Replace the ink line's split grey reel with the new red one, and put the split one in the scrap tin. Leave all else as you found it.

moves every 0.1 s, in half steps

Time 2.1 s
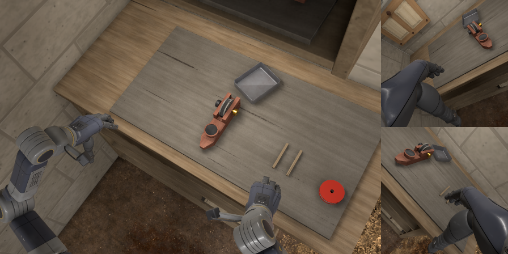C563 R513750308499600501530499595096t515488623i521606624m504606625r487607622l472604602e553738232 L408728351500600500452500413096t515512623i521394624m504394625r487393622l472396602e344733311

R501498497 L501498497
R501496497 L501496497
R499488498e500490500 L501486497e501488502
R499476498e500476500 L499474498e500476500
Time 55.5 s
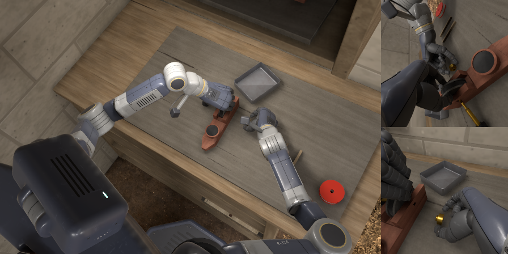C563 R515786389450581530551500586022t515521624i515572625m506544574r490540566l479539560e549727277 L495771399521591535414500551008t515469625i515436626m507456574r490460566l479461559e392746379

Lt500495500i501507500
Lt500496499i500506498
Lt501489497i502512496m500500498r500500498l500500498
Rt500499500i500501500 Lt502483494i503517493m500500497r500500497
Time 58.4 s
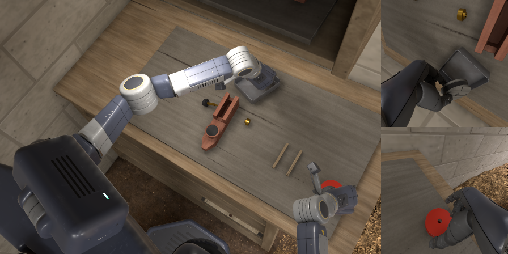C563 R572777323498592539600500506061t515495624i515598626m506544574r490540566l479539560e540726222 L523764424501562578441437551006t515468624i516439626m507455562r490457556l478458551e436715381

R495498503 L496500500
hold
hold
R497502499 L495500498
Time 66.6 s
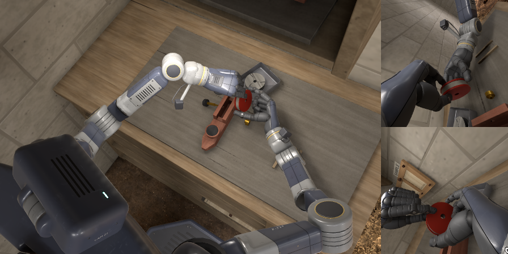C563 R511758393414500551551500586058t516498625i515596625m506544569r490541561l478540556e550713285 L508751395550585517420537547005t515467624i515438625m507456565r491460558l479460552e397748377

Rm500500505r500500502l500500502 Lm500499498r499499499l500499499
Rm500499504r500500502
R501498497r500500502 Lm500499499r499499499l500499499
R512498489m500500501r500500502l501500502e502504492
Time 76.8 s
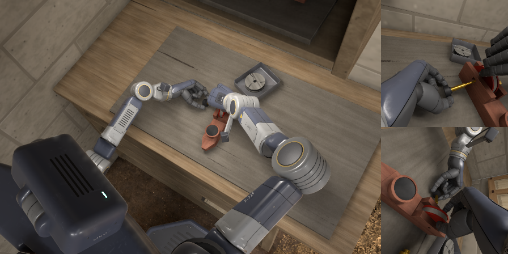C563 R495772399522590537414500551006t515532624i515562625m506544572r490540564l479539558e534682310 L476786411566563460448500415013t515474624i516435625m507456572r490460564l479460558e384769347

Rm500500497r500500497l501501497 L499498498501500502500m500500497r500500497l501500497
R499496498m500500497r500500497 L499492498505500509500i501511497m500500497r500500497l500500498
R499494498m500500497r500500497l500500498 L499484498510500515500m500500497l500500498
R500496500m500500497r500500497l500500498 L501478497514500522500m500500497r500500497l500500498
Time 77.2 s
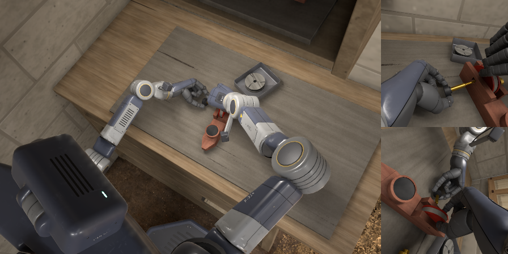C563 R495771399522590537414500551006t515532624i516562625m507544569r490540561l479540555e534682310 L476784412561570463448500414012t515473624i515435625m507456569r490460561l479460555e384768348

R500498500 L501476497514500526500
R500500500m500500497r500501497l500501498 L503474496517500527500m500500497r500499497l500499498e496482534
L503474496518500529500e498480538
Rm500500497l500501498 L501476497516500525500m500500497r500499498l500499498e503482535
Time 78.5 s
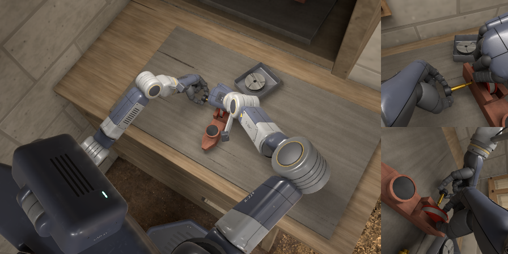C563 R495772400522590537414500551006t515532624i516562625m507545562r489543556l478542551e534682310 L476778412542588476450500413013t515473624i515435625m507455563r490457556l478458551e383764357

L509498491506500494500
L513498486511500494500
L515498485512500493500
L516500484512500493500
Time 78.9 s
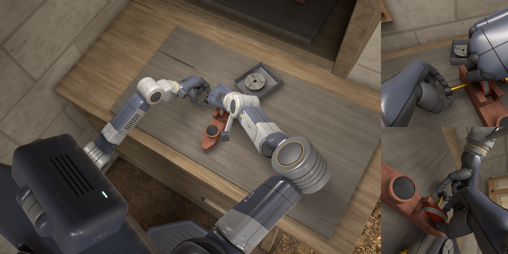C563 R495772400522590537414500551006t515532624i516562625m507545562r489543556l478542551e534682310 L479778410546587482451508413013t515473624i515435625m507455563r490457556l478458551e384766352

L517500486512500493500
L517498486511500492500
L515498485511500492500
L511498487512500493500
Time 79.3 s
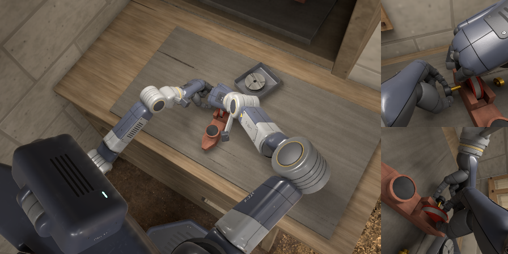C563 R495772400522590537414500551006t515532624i516562625m507545562r489543556l478542551e534682310 L483778407551585490451519415013t515473624i515435625m507455563r490457556l478458551e385769346

L509498491511500494500
L505498493
L501498497502500499500
hold
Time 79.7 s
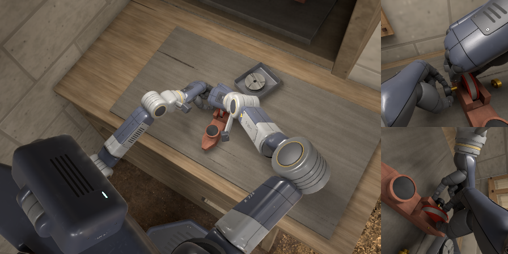C563 R495771400522590537414500551006t515532624i516562625m507545562r489543556l478542551e534682310 L485778406553585494452524416013t515473624i515435625m507455563r490457556l478458551e386770344

hold
hold
hold
L499500498
Rt502512497
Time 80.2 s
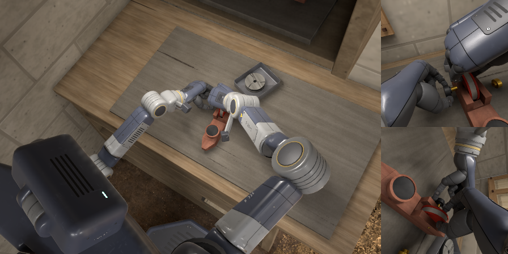C563 R495772400522590537414500551006t515532624i516562625m507545562r489543556l478542551e534682310 L484778406553585494452524416013t515473624i515435625m507455563r490457556l478458551e386770344

L499500498
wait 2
Rt501509498i501492498
Rt500503499i500497499
Rt500499500i500501500
Rt500498500i500502500
Rt500497500i500503500
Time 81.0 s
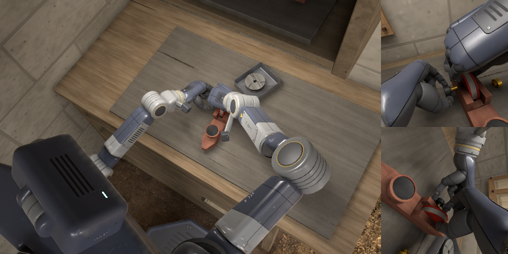C563 R495771400522590537414500551009t516530625i516564625m507545562r489543556l478542551e534682310 L484778406553585494452524416013t515473624i515435625m507455563r490457556l478458551e386770344

Rt500496500i500504500
Rt500495500m500499505r500498504l500499502
Ri500503500m500499506r500499503l501498505
Rm500501507r500498507l500499504
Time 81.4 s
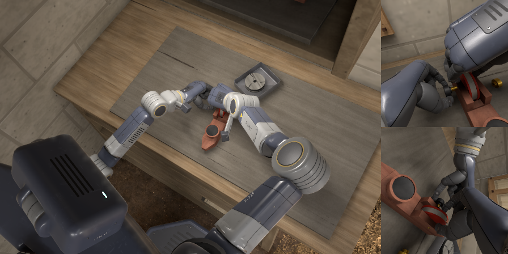C563 R495771400522590537414500551016t516525625i515568625m507544566r490542559l478540553e534682310 L484778406553585494452524416013t515473624i515435625m507455563r490457556l478458551e386770344

Rm500500506r500499504
Rm500500502r500500503l500500502
R498488492500502500500m499500502r500500502
R497476486499504503500m499500502l501500502
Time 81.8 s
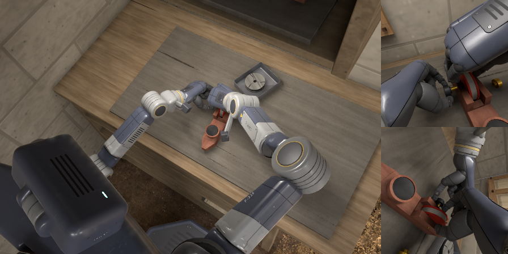C563 R495771399522590537414500551017t516525625i515569625m507544571r490541563l478540556e534681310 L484778406553585494452524416013t515473624i515435625m507455563r490457556l478458551e386770344

R502470483498512508500t499500500m500500503r500500502
R512474480495520516500t499497500i499503500m500500502r500500502l500500502
R525482479494532526500l500500501
R535490481492540532500m500500501r500499501
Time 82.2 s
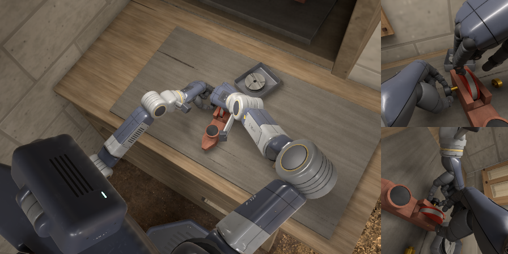C563 R497766395516594531424491564020t515523625i515571625m506544574r490541565l478540559e536676305 L484778406553585494452524416013t515473624i515435625m507455563r490457556l478458551e386770344

R540494481491544534500t500499500l501499501
R540498481491546537500 L499498498498500501500
R538502482491546537500 L500498500488500507500
R536506482491544534500 L501498502475500513500
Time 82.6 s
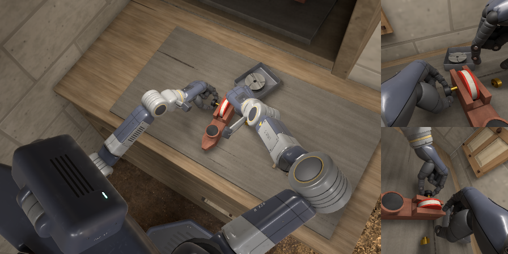C563 R505765391498598522455480587021t515522625i515572625m506544574r490540566l479539560e541676298 L484778406551585490451519415013t515473624i515435625m507455563r490457556l478458551e386769346

R533514486491544534500 L503498505466500521500
R530522488491544534500 L503500505459500525500
R528528489491544534500 L501500506455500527500e527442590
R530530488491544534500 L501500506455500527500
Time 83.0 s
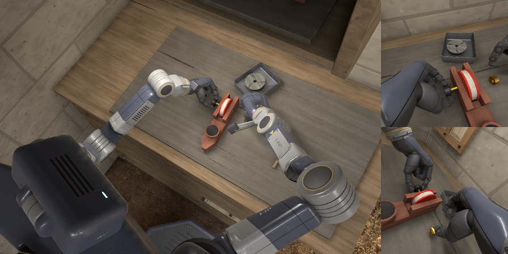C563 R512770388479596519492479597021t515522625i515572625m506544574r490540566l479539560e545680294 L485779407536586464451485414012t515473624i515435625m507455563r490457556l478458551e390759365

R527530487491546537500 L503502505455500527500
R527530487491546537500 L503502505454500528500
R521528488491544534500 L503502505455500527500
R516526491492544532500 L502504504457500526500
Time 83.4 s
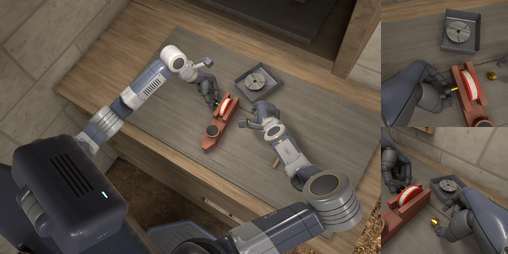C563 R517776387462590522526488596021t515522625i515572625m506544574r490540566l479539560e547686292 L485779407521576439457451424013t515473624i515435625m507455563r490457556l478458551e401747377

R506520494493538529500 L502504504462500523500
R503516496495528523500 L501502502471500518500
R501508497497516511500 L500500500485500510500
R499500498499504503500
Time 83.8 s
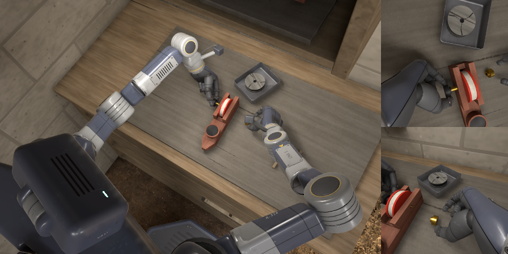C563 R518780386451582530552500585021t515522625i515572625m506544574r490540566l479539560e548688292 L485779407510560420467427441013t515473624i515435625m507455563r490457556l478458551e411738382

hold
hold
hold
hold
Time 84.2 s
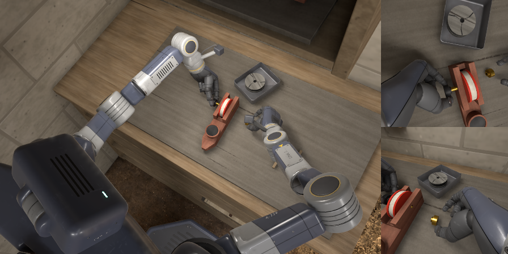C563 R518780386451582529552500586021t515522625i515572625m506544574r490540566l479539560e548688292 L485779407510560421467427440013t515473624i515435625m507455563r490457556l478458551e411738382

hold
R497498499
hold
hold
hold
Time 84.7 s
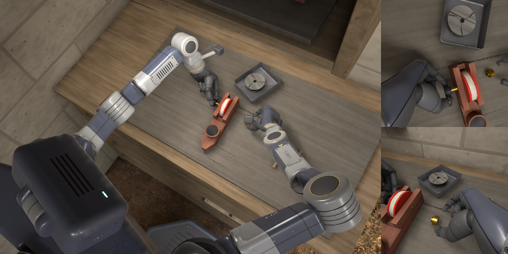C563 R518780386451582529551500586021t515522625i515572625m506544574r490540566l479539560e548688292 L485779407510560421467427440013t515473624i515435625m507455563r490457556l478458551e411738382

R491514505e499522507
R482528510500498500500t500505500i500495500e500542512
R480528509t500506500e498538513
R485518506t500506500i500495500
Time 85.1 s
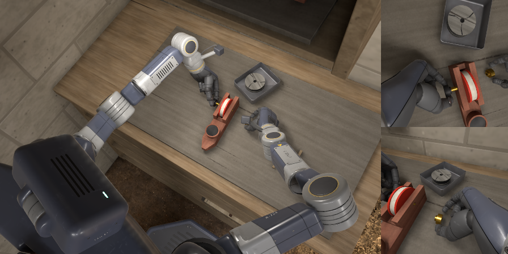C563 R515785388450582529551500586016t515525625i515569626m506544574r490540566l479539560e548694293 L485779407510560421467427440013t514473624i515435625m507455563r490457556l478458551e411738382

R492510502t500506500i500494500
Rt500505500i500494500
Rt500500499i500494500
Rt501504499i501496499m500500499 Lt502488497i501510498
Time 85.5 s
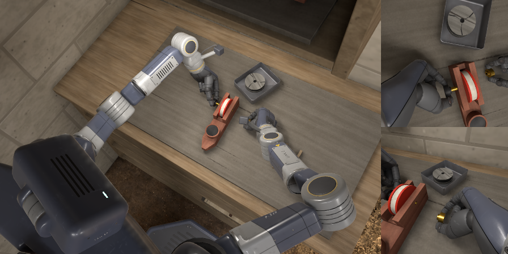C563 R514786388451582529551500586011t515529625i515565626m506544574r490540566l479539560e548696294 L485779407510560421467427440013t514473624i515435625m507455563r490457556l478458551e411738382

Rt501509497i501492497m500500497r500500498l500501498
Rt502514496i502490496r500500497l501500497
R499498498502500499500m500500497l501500497
R499490498507500496500t501512497i502489497m500500497r500500497l501501497
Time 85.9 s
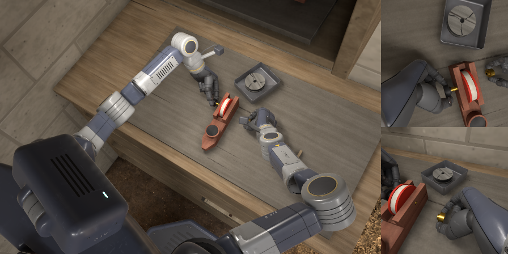C563 R514786388451582529551500586009t515530624i515564625m506544571r490540564l479539557e548696294 L485779407510560421467427440012t515473624i515435626m507455563r490457556l478458551e411738382

R495480498516500491500m500500497r500500497l501500498
R487476501526500486500m500500497l500500498
R477476504535500481500m500500497r500500497l500500498e512600443
R470476507539500476500e495622446
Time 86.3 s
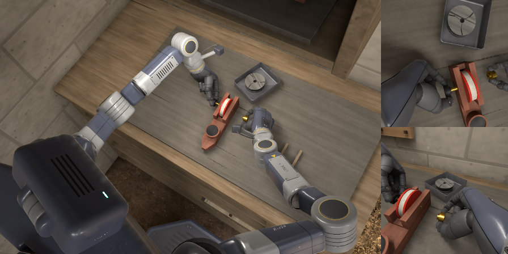C563 R512781389459580544549479584009t515530624i516564625m507544568r490540560l479540554e551710283 L485779407510560421467427440012t515473624i515435626m507455563r490457556l478458551e411738382

R466480512542500477500m500500497r500501497l500501498e474646444
R469488510542502477500e452654442
R473496508542502477500m500500497r500501498l500501498e430650443
R478500505539500479500e417632450
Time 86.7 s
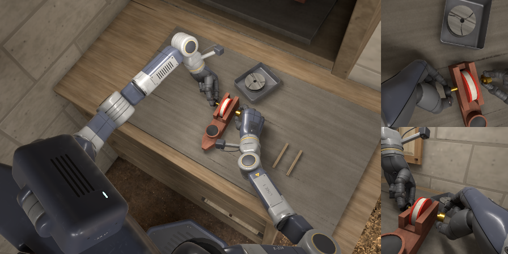C563 R506778393473569568543446572009t515530624i516564625m507544564r490541558l478541552e542741271 L485779407510560421467427440012t515473624i515435626m507455563r490457556l478458551e411738382

R483502502532500483500e425596464
R489502501518500488500m500501499r500501499l500501499
hold
R497500499502500499500
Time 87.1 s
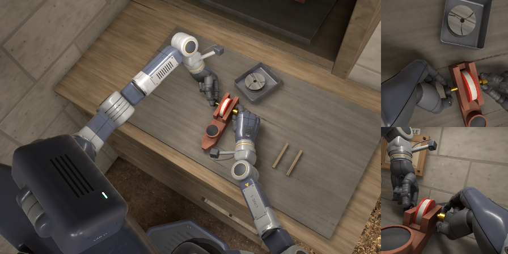C563 R504778394479560577538432563010t515530624i516564625m507545563r490542556l478542551e532754266 L485779407510560421467427440012t515473624i515435626m507455563r490457556l478458551e411738382

Rr499502499
hold
hold
R499496498 L500500496
R499494498502500499500 L502500495
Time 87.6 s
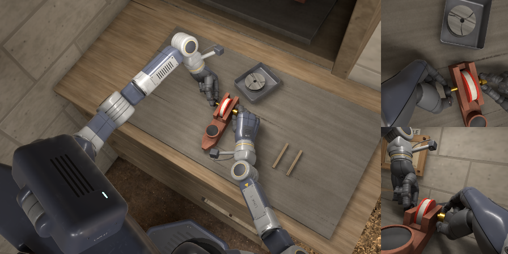C563 R504778394479560578538432563010t515530624i516564625m507545563r489543556l478542550e532754266 L485779407510560421467427440012t515473624i515435626m507455563r490457556l478458551e411738382

R498494496 L504498495
R496498493
R494502494
R496504497
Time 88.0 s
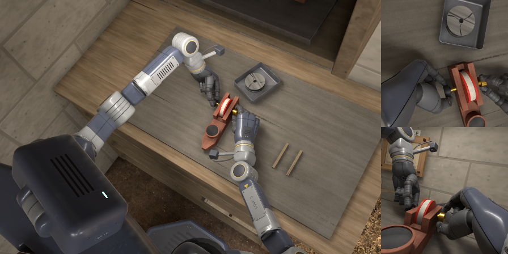C563 R504778393480559578538431562010t515530624i516564625m507545563r489543556l478542550e532754265 L486779407510560421467427440012t514473624i515435626m507455563r490457556l478458551e411738382

R498506501 L500500496
R499504503
R499498503 L501500497
R501494502
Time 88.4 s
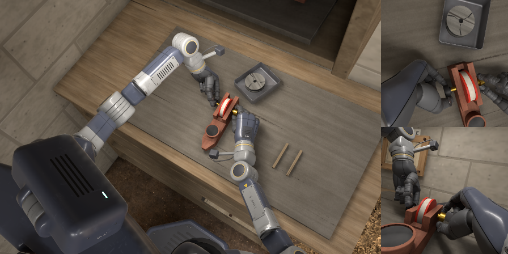C563 R504779394480559578538431562010t515530624i516564625m507545563r489543556l478542550e531755266 L486779407510560421467427440012t515473624i515435626m507455563r490457556l478458551e411738382

R502494499
R500494496 L501500497
L504498495
R499500498 L505498493
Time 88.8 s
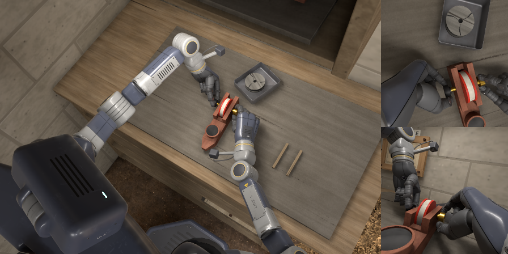C563 R504778394480559578538431562010t515530624i516564625m507545563r489543556l478542550e532754266 L486779407510560421467427440012t514473624i515435626m507455563r490457556l478458551e411738382

R497500499 L505500493
L504500495
R496498497 L503498496
R497500499
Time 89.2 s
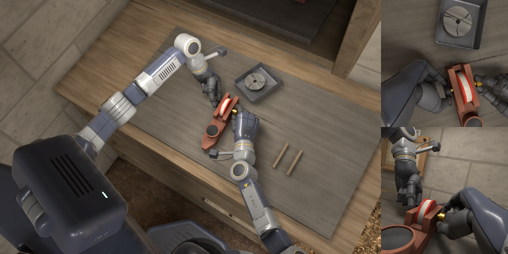C563 R503778394480559578538431562010t515530624i516564625m507545563r489543556l478542550e531755266 L487779406510560421467427440012t514473624i515435626m507455563r490457556l478458551e412738382

hold
hold
Rt502512497i501487496 Lt503487497i502512497
Rt503514496i502486495e477520492 Lt503486496i502513496
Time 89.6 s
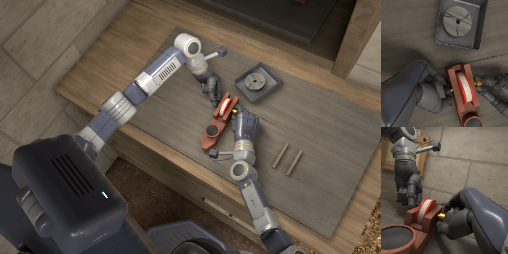C563 R503778394480559578538431562010t515530624i515564625m507545563r489543556l478542550e531755266 L487779406510560421467427440012t514472624i515435626m507455563r490457556l478458551e412738382

Re447544479
Ri502486496e431552479 Lt503485496
Re428548485
Re433538491
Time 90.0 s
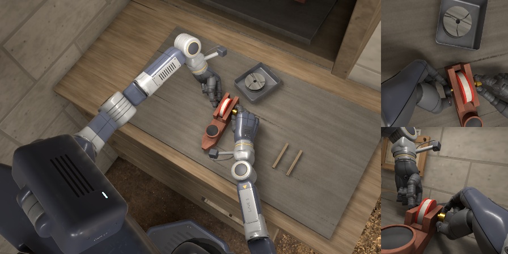C563 R503778394480559578538431562010t516530624i515564625m507545563r489543556l478542550e518765261 L487779406510560421467427440012t515472624i515435625m507455563r490457556l478458551e412738382

Re445526496
Re459518500
Re471512502
Re480508502
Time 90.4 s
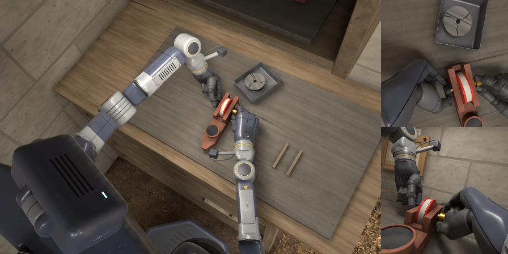C563 R503778394480559578538431562010t516530624i515564625m507545563r489543556l478542550e509769260 L487779406510560421467427440012t515472624i515435625m507455563r490457556l478458551e412738382

Re485506501
hold
Re492504502
hold
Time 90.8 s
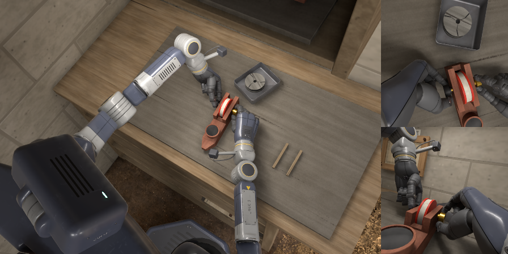C563 R503778394480559578538431562010t516530624i515564625m507545563r489543556l478542550e506770260 L487779406510560421467427440012t515472624i515435625m507455563r490457556l478458551e412738382

Re494502501
hold
hold
Re495502503
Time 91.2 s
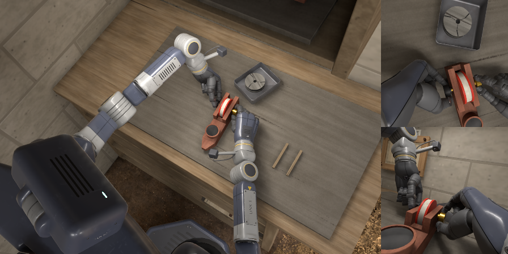C563 R503778394480559578538431562010t515530624i515564625m507545563r489543556l478542550e505770260 L487779406510560421467427440012t515472624i515435625m507455563r490457556l478458551e412738382

hold
hold
Re495502503
hold
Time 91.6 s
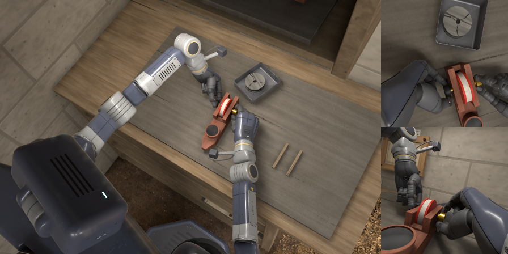C563 R503778394480559578538431562010t515530624i515564625m507545563r489543556l478542550e504771260 L487779406510560421467427440012t515472624i515435625m507455563r490457556l478458551e412738382

hold
R500496500484500509500e506498511 L498498496515500490500
R501494502469500519500t501514496 L497496495531500481500e448540485
R497494504452498529500 L493496492544500476500
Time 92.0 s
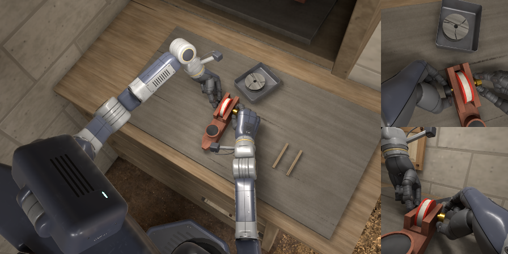C563 R503778394474568568544445572010t515530624i515564625m507545563r489543556l478542550e505770262 L487779406516571431460441430012t515472624i515435625m507455563r490457556l478458551e406742380

R501494506445498533500 L495496491552500469500
R504494507443500534500 L496496489556500465500
R506496506443500534500 L496498489557500466500
R506498506443500534500e569432581 L496498489557500466500e447566415
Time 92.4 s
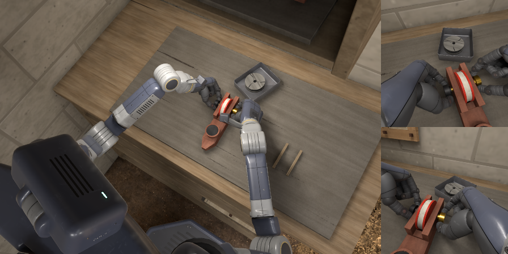C563 R504778395457581540551486585009t514530624i515564625m507545563r489543556l478542550e520761276 L487778405533586460451479415012t515472624i515435625m507455563r490457556l478458551e392757367

R504500507443500534500e555428584 L496500489556500465500e456564399
R504500507443500534500e536428585 L493500488556500465500e470562379
R504500507445500533500 L495502487557500466500e484554367
R503502505448500531500 L496504489553500468500
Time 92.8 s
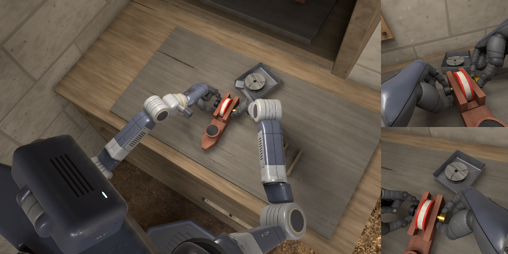C563 R504778396434575501547541578009t514530624i515564625m507545563r489543556l478542550e529746294 L487778405558581501453535419012t516472624i515435625m507455563r490457556l478458551e385771342

R503502505452500529500 L496504489548500471500
R502502504461500524500 L497502490539500476500t501487496i503514496
R500500500472500515500 L499502494527500483500
R500502500481500511500t504514496 L499504494520500487500
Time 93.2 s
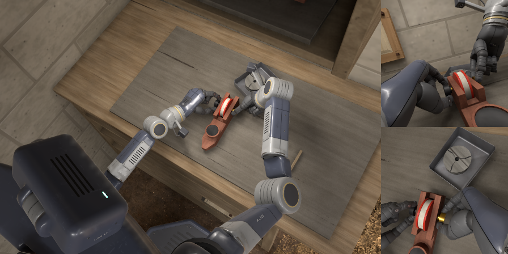C563 R504778396423561482538567563009t514530624i515564625m507545563r489543556l478542550e526735308 L487778405570568522461562431012t515472624i516434626m507455563r490457556l478458551e388774321

R500502500484500509500 L499504494517500489500
R499500498488500507500 L495502496512500493500
R503500496 L492500498
L493500499502502499500
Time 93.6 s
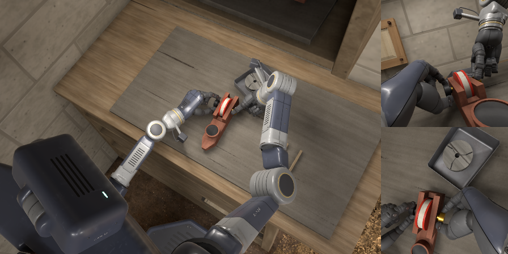C563 R504778396420556478535573558010t516530624i515564625m507545563r489543556l478542550e523731313 L486778405573563527464568436012t516472624i516435626m507455563r490457556l478458551e393774314

hold
hold
Rt501513496 Li501513496
Rt501506498i501493498 Lt500494499i500506499
Rt500499500i500501500 Lt500501500i501500500
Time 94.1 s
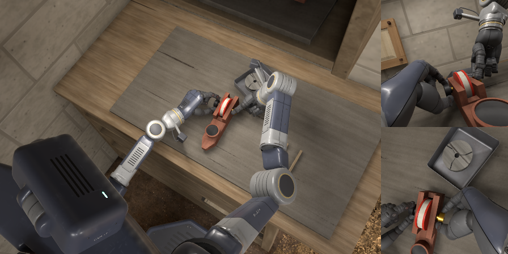C563 R504778396420556478536573558010t516529624i515564625m507545563r489543556l478542550e524731313 L486778405573563526464568436013t516473624i516434626m507455563r490457556l478458551e393774314

Rt500498500i500502500 Lt500502500i501498500
R501498497502500499500t500498500i500503500 L496498497498500501500t500503500i501497500
R501498497509500495500t500497500i500503500 L498498496491500505500t500503500i500496500
R500498496517500489500t500494500i500505500m500499503r500498502l501499502 L498498496482502508500t499505500i499494500m500501503r500502502l500501502e469500542
